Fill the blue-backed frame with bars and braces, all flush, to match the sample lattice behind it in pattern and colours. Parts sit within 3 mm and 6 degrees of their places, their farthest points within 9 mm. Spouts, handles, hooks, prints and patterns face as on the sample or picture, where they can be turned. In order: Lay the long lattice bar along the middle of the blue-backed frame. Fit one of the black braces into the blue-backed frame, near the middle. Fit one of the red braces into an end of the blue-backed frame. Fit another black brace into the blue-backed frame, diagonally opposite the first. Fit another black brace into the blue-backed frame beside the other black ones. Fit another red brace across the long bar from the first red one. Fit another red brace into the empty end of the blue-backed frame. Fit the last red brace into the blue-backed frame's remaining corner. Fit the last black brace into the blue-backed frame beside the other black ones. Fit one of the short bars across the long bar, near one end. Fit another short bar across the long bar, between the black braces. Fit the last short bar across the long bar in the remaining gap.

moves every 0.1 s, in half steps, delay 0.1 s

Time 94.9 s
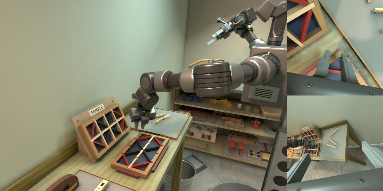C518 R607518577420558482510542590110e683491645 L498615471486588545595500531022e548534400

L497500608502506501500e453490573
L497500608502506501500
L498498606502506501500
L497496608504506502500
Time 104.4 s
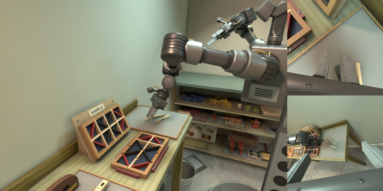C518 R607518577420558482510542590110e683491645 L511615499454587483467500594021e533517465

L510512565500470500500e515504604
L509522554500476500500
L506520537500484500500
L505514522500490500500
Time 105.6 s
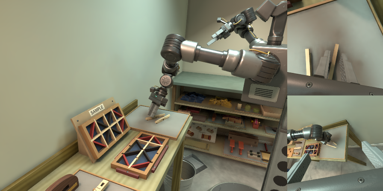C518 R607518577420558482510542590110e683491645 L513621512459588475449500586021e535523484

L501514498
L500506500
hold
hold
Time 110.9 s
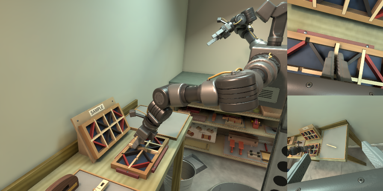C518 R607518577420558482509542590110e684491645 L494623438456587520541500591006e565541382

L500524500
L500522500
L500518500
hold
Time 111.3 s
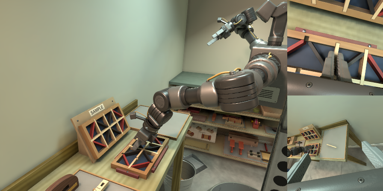C518 R608518577420557482509542590110e684491645 L494625438455587520541500591006e565541382

hold
L501510498
L501502498499500497510
hold
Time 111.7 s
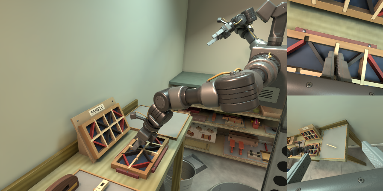C518 R607518577420558482510542590110e684491645 L494625438455587520541500591009e565542382

L500500500499500497500
hold
hold
L500492500
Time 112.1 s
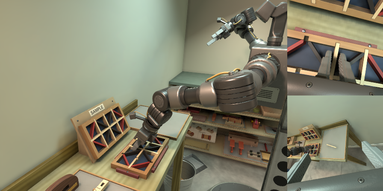C518 R607518577420558482510542590110e684491645 L494625438456587520541500591016e565541383

L500482500
L501468503500498500500
L504458506500496500500
L509458518500492500500
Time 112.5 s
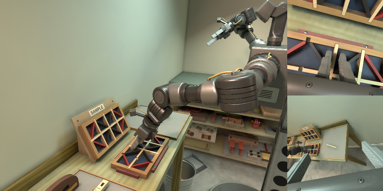C518 R607518577420558482510542590110e684491645 L494620438456587519540500592016e566541382

L512468530500484500505
L520484546500478500500
L525494557500472500500
L531498567500466500500
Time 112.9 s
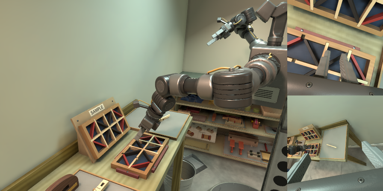C518 R607518577420558482510542590110e684491645 L498615447453587513526500597021e561538386

L533500572498462499500
L534500575500460500500e419462600
L535500573500462500500e420458616
L537498574500460500500e424464630
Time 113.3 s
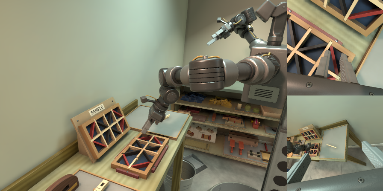C518 R607518577420558482510542590110e683490645 L505615461451587500500500600021e545531405

L537498574501460498500e432464645
L536500576501460498500e445450660
L537498574500460500500e461440668
L538498572500460500500e480440666
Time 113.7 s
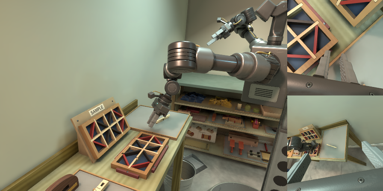C518 R607518577420558482510542590110e683491645 L513615479453587485469500595021e533522437

L538498572500460500500e496446661
L537498574500460500500e508458654
L538498572500462500500e515478635
L538502572501462498500e523484621
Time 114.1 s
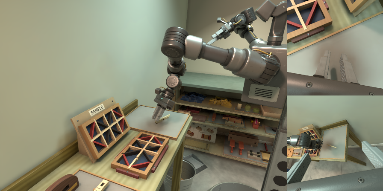C518 R607518577420558482510542590110e684491645 L521615493459587473444500583021e534514468

L537506570501464498500e524494608
L530514560501470498500e522508589
L524522546500476500500
L516520530500482500500
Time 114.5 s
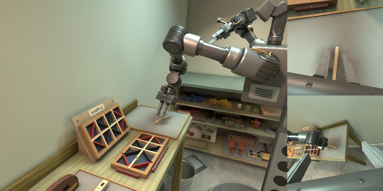C518 R607518577420558482510542590110e683491645 L527618505466587465428500570021e539514487

L511512519500490500500
L504506509
hold
L500500500
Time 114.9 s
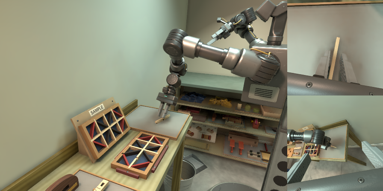C518 R607518577420558482510542590110e684491645 L528619507467587464426500568021e539516491

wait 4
L499500497
hold
hold
hold
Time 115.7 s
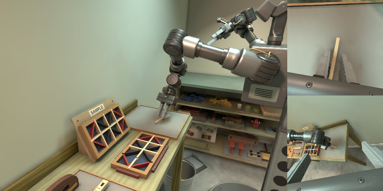C518 R607518577420558482510542590110e684491645 L528619506467587464427500568021e539516490

L500504500500498500500
L501508503
L501516503
L502522501501500498500
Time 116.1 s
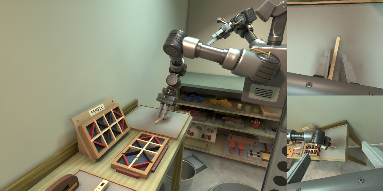C518 R607518577420558482510542590110e684491645 L528621507467587464426500567021e539518491

L500520500
L500512500
L500506500
hold
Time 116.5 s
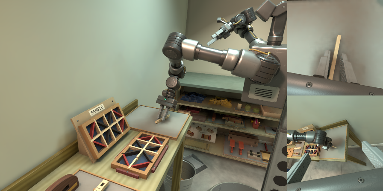C518 R607518577420558482510542590110e684491645 L528624507468588464426500567021e539520491

hold
L500500500500500500478
hold
hold
hold
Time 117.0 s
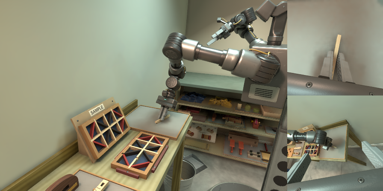C518 R607518577420558482510542590110e684491645 L528624507468588464426500567007e539520491

hold
L501492498
L501482498
L499466497
L496454494500502500500e509454491
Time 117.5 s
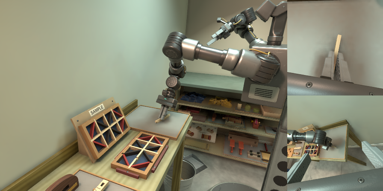C518 R607518577420558482510542590110e684491645 L528621507468588464426500567006e539518490

L492454480500508500500e506450479
L486464466500514500500e499458462
L478482446500522500500
L469494431500528500500
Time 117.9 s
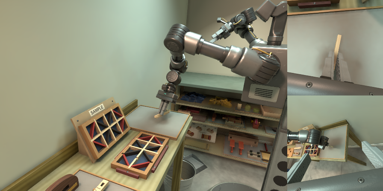C518 R607518577420558482509542590110e684491645 L526613502465588467431500572006e539509482

L463500417500534500500
L460500411500536500500
L460502406500538500500
L460502406500540500500e494528338
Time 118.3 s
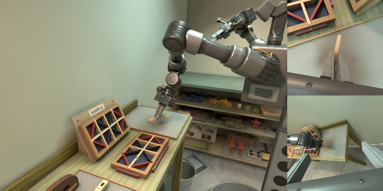C518 R607518577420558482509542590110e684491645 L518613485458588476451500587006e535509458

L461502409500540500500e506546318
L461502409501540503500e526562305
L461502407501540503500e549572303
L461500407499538502500e571582312
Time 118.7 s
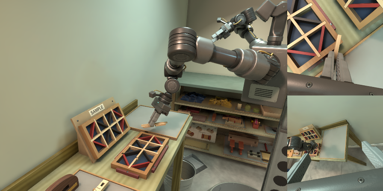C518 R607518577420558482509542590110e684491645 L510614466453588489477500597006e539520419

L461500407500540500500e589590325
L462500405500540500500e602578350
L462500405499540502500e597558381
L463502408499540502500
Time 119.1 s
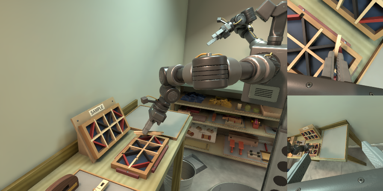C518 R607518577420558482509542590110e684491645 L501614444452588504508500600006e558536388

L463502412499538502500
L466506416500538500500
L471518428500532500500
L476526441499526502500
